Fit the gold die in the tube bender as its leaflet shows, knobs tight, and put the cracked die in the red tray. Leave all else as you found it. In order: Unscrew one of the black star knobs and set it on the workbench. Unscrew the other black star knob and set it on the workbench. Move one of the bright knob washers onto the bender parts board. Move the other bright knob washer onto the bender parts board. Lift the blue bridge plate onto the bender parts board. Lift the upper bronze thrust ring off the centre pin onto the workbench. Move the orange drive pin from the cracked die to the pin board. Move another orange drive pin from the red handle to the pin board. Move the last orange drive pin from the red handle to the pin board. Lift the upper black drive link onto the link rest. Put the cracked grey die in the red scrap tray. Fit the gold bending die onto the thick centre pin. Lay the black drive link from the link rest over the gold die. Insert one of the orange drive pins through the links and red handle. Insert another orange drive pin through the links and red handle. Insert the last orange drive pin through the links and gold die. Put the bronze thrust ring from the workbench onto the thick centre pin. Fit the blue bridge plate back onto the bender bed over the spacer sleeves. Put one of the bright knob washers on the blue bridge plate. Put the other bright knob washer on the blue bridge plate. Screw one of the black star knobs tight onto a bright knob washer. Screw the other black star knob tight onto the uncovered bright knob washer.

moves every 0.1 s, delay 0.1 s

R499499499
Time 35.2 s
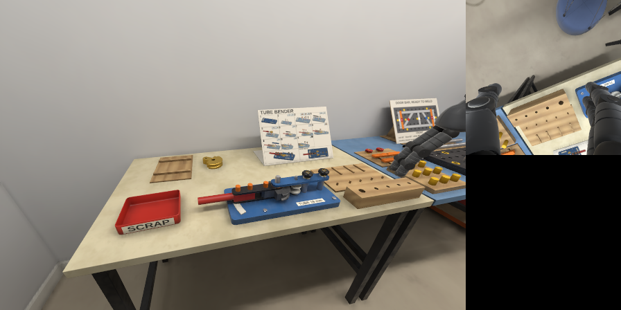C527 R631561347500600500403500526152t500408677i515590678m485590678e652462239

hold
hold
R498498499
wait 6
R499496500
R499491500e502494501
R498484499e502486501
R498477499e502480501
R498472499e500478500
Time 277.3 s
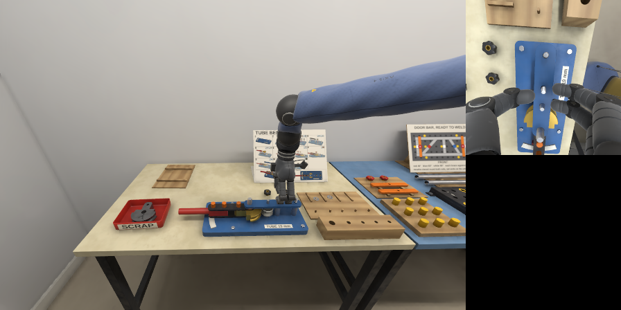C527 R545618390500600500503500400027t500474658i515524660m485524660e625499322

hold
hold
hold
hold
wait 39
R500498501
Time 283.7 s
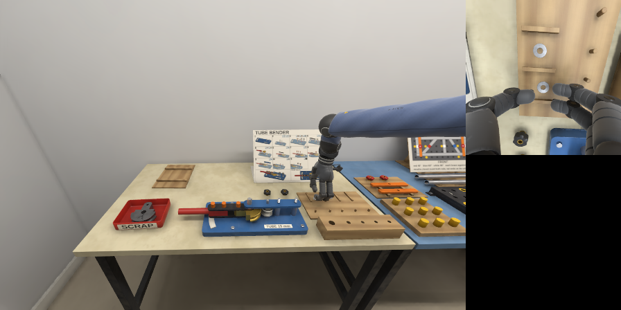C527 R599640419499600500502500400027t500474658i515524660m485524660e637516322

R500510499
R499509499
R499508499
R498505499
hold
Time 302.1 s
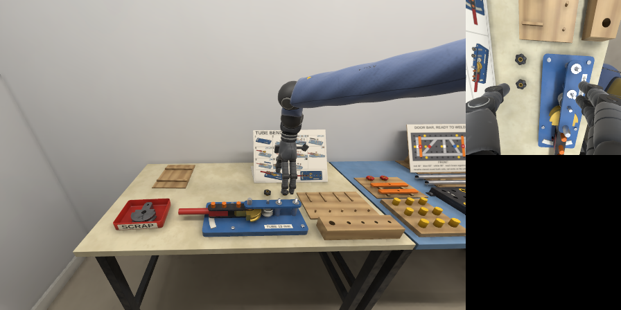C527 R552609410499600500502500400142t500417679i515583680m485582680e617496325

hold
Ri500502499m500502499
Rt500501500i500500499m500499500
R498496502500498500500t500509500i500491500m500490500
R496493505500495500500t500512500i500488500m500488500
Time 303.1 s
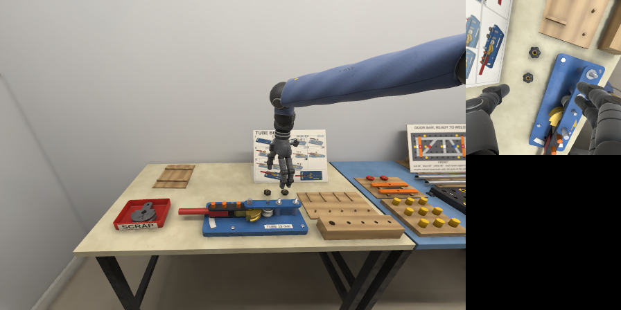C527 R547610419500600499529499404124t500425677i515571678m485571678e608495329

R487530523501478500500t500507500i500488500m500489500
R489532518501483500500t500508500i500488500m500489500e479518518
R491533513501488500500t500508500i500488500m500488500
R494529508501492500500t500509500i500488500m500488500
R497525503501495500500t500509500i500488500m500488500
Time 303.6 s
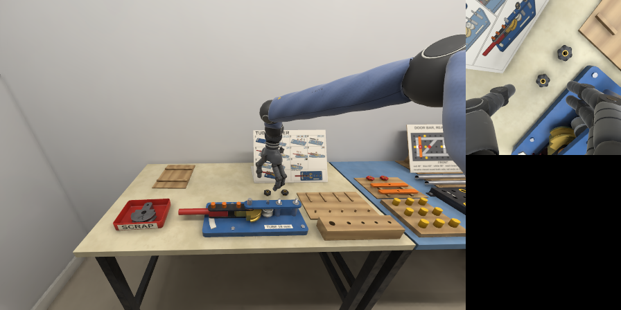C527 R542627429500600499558499419095t500436677i515552678m485554678e596503338

R498517502t500509500i500488500m500488500
R498512500501499500500t500509500i500488500m500488500
R498506499t500509500i500488500m500488500
R499502499t500511500i500495500m500489500
Rt500512500i500495500m500494500
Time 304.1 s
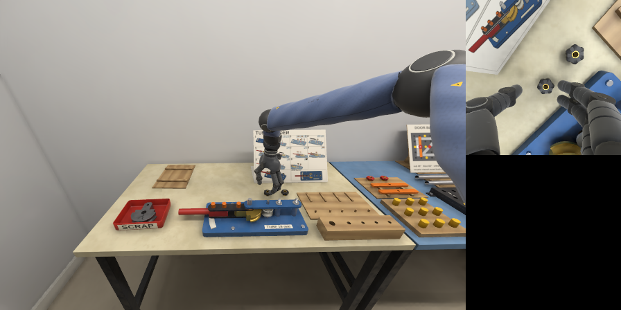C527 R541635430500600500561500421063t500450677i515534678m485537678e595509341

Rt500512500m500496500
Rt500512500
Rt500502499i500497499m500497499
Rt500503500i500499500m500500499
Rt500503500i500499500m500499500
Rt500501500i500501500m500501500
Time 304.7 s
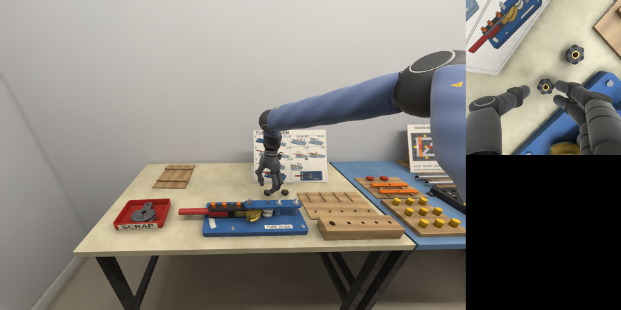C527 R541635430499600500561500421044t500463676i515530678m485530678e596509341

R499502499t500501499i500499500m500499500
R500507498t500501500i500501500m500501500
R500510498t500502500
R500510499
R499509499
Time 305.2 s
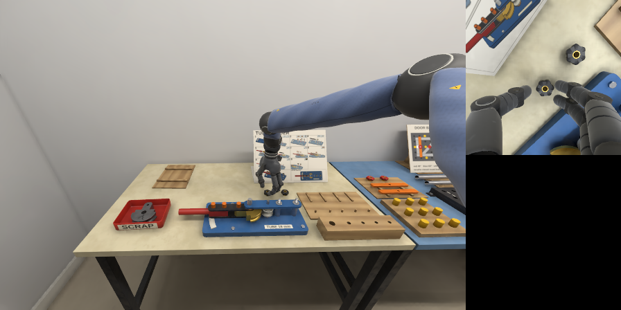C527 R541638430499600500561500421042t500466676i515531678m485531678e596511341

R499509499
R499506499
hold
hold
hold
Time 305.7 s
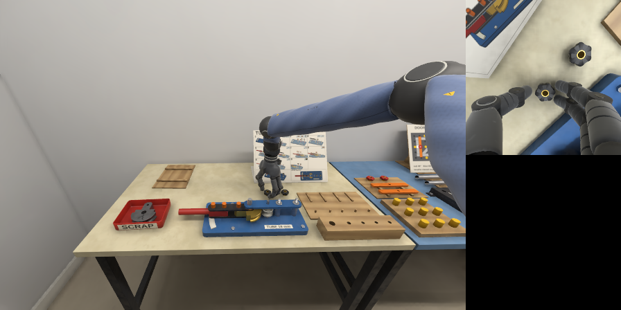C527 R542642430499600500561500421041t500467676i515531678m485531678e596513342

hold
R499500500t500505500i500496500m500496500
Ri500491500m500490500
Rt500505500i500496500m500496500
Rt500505500i500496500m500496500
Rt500505500i500496500m500497500
R499497499t500502500i500498500m500498500
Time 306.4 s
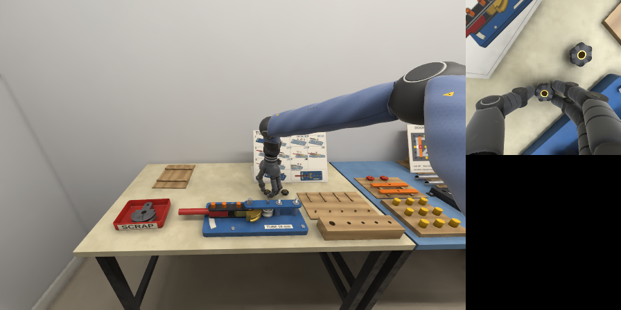C527 R542642430499600500561500421029t500473677i515525678m485525678e596513342

R499491499t500506497i500494498m500494498
R499482498500499500500t500512495i500491497m500490497
R499466492500493500500t500513495i500490497m500489497
R499453484500485500500t500513496i500489497m500489497e500465484
R501448470500471500500
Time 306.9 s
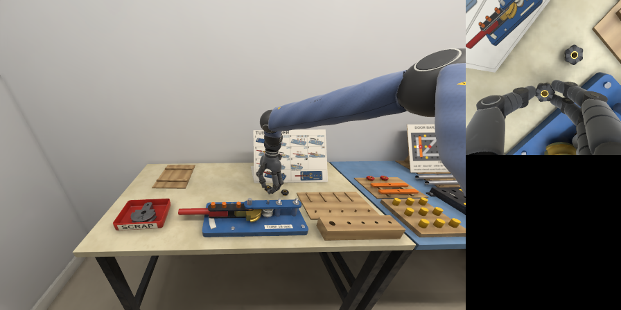C527 R542633428499600500566500425026t500475676i515524678m485523678e597508340

R501451458500458499500
R502461451499451499500
R502470449499448500500
R503479448499447500500
R503486449499449500500
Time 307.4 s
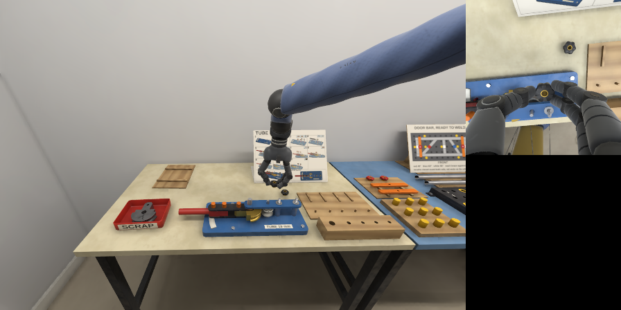C527 R543612406500600501600500496026t500475676i515523678m485523678e603483323

R501497457499457500500e517489482
R501506468499467500500e517501492
R500509482498481500500e509505499
R499505494e502505503
R498502499
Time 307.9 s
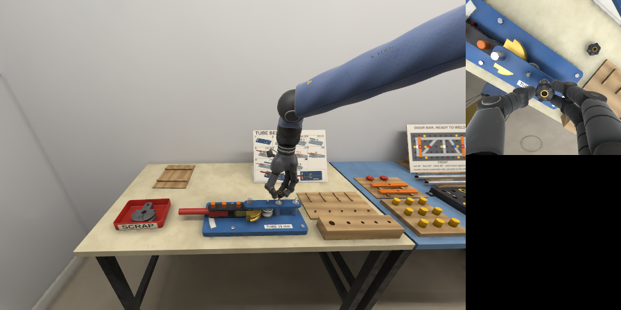C527 R544612389500600500585500553026t500475676i515523678m485523678e610475313

hold
hold
hold
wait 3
R499499499
R499501499
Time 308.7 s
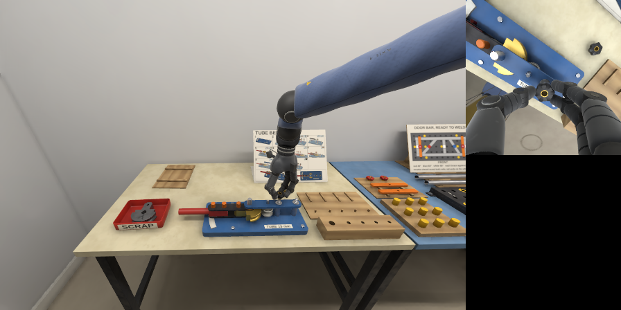C527 R544613389500600500585501552026t500475676i515523678m485523678e610475314

R500502499
R500504499
R499504499501500500500
R498505499
R498504499
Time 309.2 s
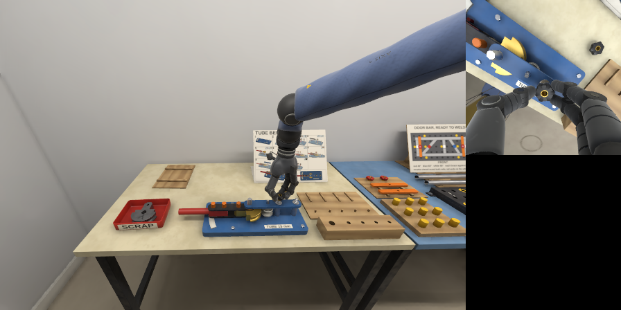C527 R545615389500600500585500552026t500475676i515523678m485523678e610477314

R498505499
R498505499
R499505499
R499503499
hold
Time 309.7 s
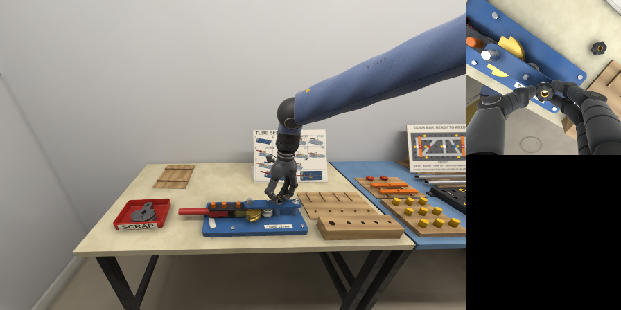C527 R545618389500600501585500552026t500475676i515524678m485523678e611478316

hold
R498500499500510500500
R498500499500523500500
R498500499499537500500
R498500500499546500500e510516507
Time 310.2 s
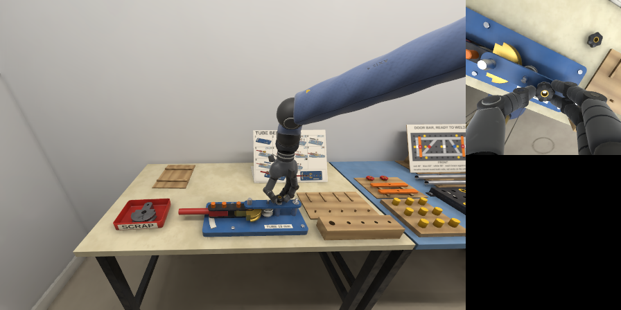C527 R545618389500600501595500533026t500475676i515524678m485523678e612480316

R499500500500551500500
R499500500500553500500
R499500500500554500500e512519507
R499500500500553500500
R499500500500553500500e511517506
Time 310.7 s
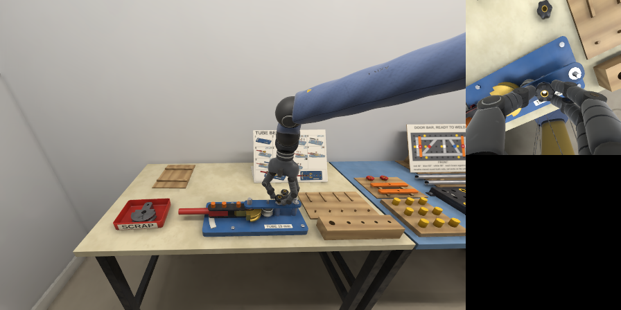C527 R545618390500600500583500444026t500475676i515523678m485523678e617488319

R500500500500553500500
R500500500500552500500
R500500499500548500500e510517505
R500500499500532500500
hold
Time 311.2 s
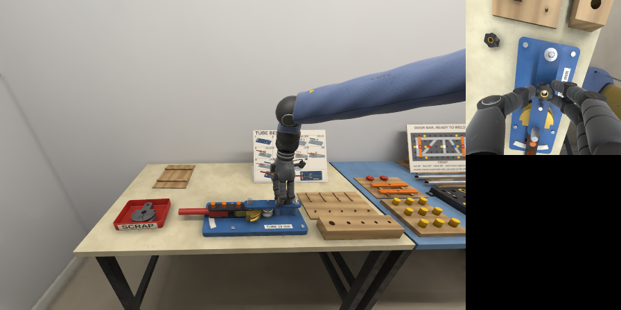C527 R545618390500600499508499400026t500475676i515523678m485523678e622496322

R499500499500503500500
hold
hold
R499500497t500510497i500491497m500491497
R499500494t500504499i500497499m500497499
R499499491t500499500i500501500m500501500
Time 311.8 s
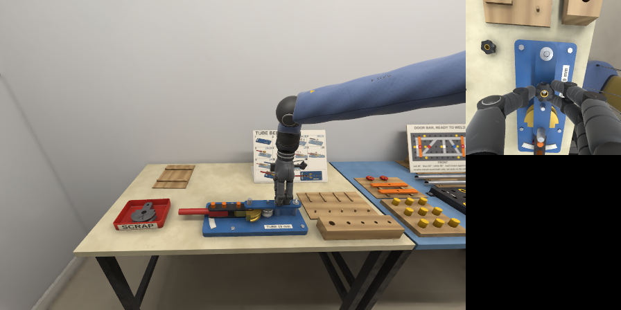C527 R545618390500600499502499400026t500475676i515523678m485523678e623497322

R501499488t500500499i500503500m500503500
R508500486t500500499i500505500m500505500
R515500485t500502499i500506501m500506501
R516501481t500505499i500506501m500507501
R509501476e513499489
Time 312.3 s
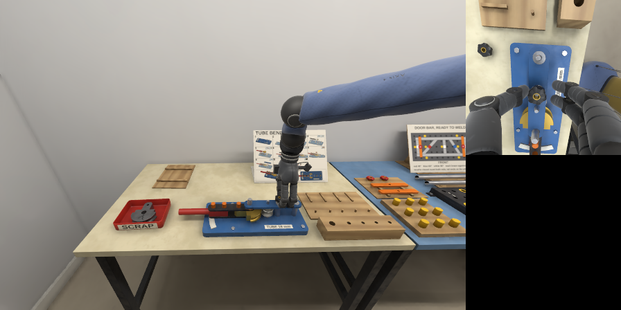C527 R549618386500600500502500400042t500461678i515526677m485526678e628496318

R497500473t500509498i500503500m500503500
R486500474t500510498
R475500484t500508498
R470499496
R474500509t500499501
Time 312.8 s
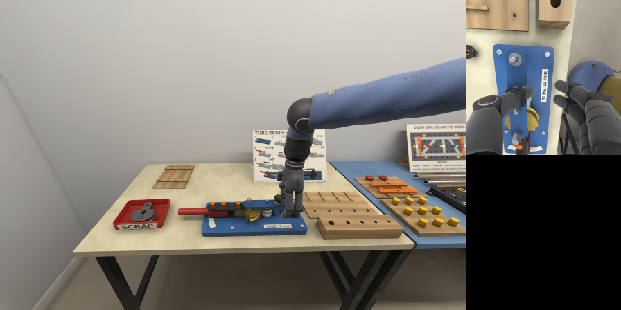C527 R547618375500600500501500400036t500472675i515531678m485531678e631495316

R482500518t500497501
R494499523t500494502e487502510
R504499523t500491502
R515499520t500488503
R524500514t500487503
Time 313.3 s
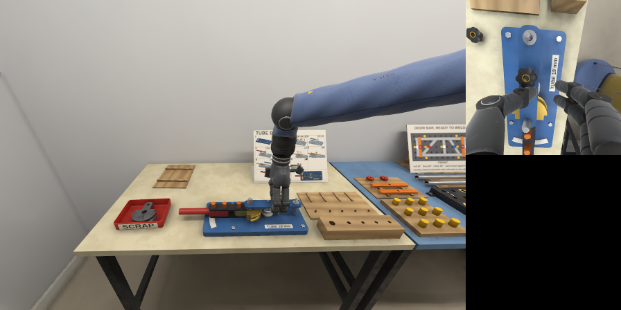C527 R540618383500600499503499400033t500475675i515531678m485531678e623496322

R529501502t500493501
R524500491t500500501
R516498483t500503500
R507498478t500506499
R497498475t500508498e508497492
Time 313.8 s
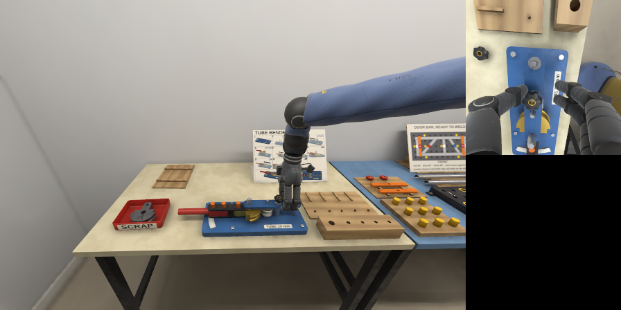C527 R550618384499600500502500400050t500458678i515531678m485531678e629497317

R486498475t500511498
R474498483t500512498
R467498494500497500500t500507499
R472500509
R482501519t500498500
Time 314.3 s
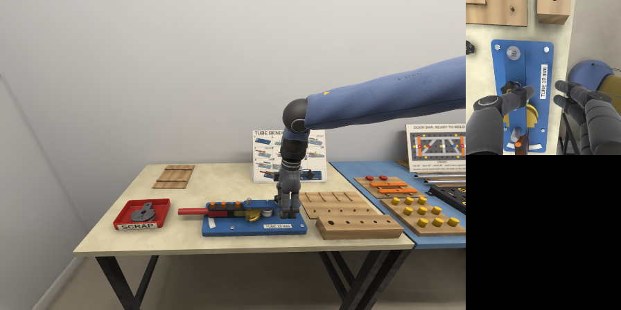C527 R544618375500600500501500400037t500472675i515531678m485531678e628495318

R494500523t500496501
R505499523t500493502e494502505
R515499519t500490503
R523499512t500491502
R527500501t500496501
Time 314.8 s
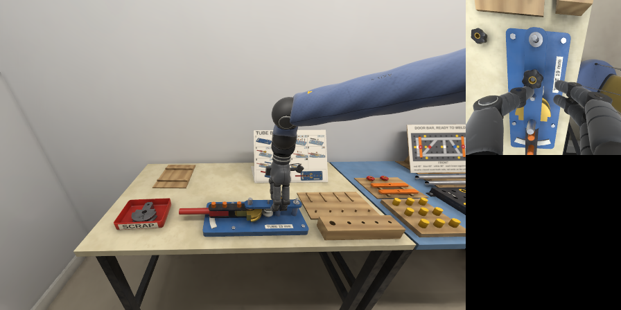C527 R541618385500600499504499400041t500467677i515531678m485531678e623496322

R524500492
R516499483t500505499
R508499477t500507499
R497499474t500509498
R486499474t500512498e502497497
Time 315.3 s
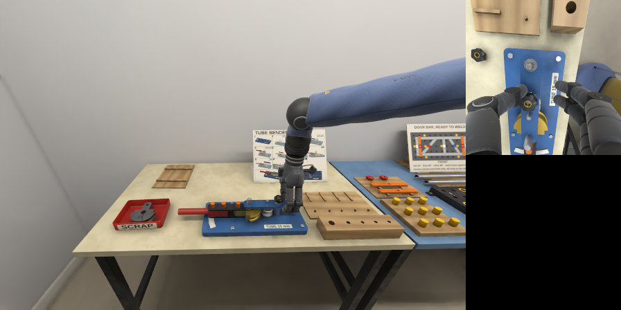C527 R551619382500600500502500400051t500458678i515531678m485531678e631496316

R474498483t500511498
R469498495t500505499
R473500509
R483500519t500498501
R494499523t500495501
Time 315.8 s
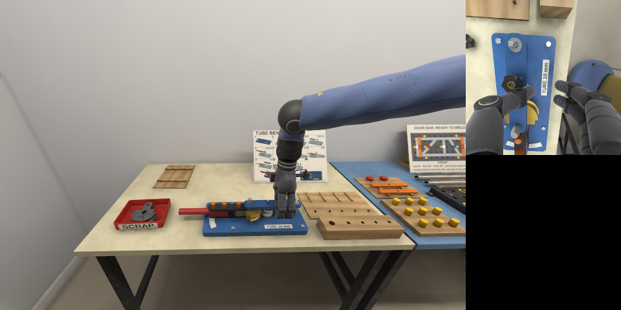C527 R542619377500600500502500400035t500474675i515531678m485531678e627495319

R505499523t500491502
R515499519t500489503
R524500512t500489503e509501495
R528501501t500495501
R524500491
